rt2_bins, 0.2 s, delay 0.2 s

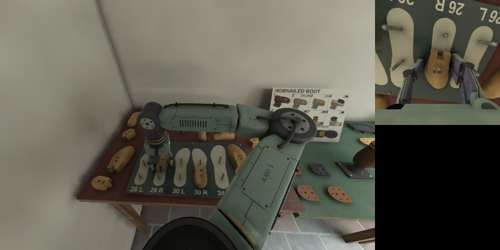R 543 124 873, 0 0 -100, -16 99 0, 63. Base. Camera 240 3 1351, 76 3 -65, 4 -100 0

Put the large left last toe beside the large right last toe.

0 128 139 147 128 128 128 109 128 128 128
